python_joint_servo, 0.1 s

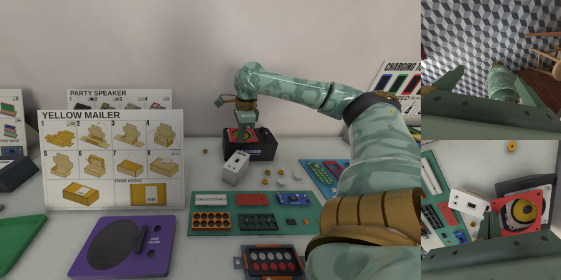R joints -40 98 64 105 137 -119 15, 450 -466 951, 1 0 -100, 74 -68 1, 1. L joints 64 137 -55 135 139 -87 64, 239 479 958, 1 0 -100, 57 -82 1, 110. Torso joints 211. Base. Head -44 34. Camera 187 -61 1263, 60 -58 -56, -69 -72 0
right.servo_j([-0.703, 1.714, 1.110, 1.826, 2.397, -2.086, 0.268])
right.gripper.move(0.001)
left.servo_j([1.118, 2.387, -0.968, 2.364, 2.424, -1.516, 1.116])
left.gripper.move(0.110)
torso.move(0.211)
base.move(0.000, 0.000, 0.000)
head.move(-0.766, 0.593)

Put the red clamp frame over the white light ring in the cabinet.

right.servo_j([-0.719, 1.740, 1.105, 1.758, 2.382, -2.058, 0.207])
right.gripper.move(0.000)
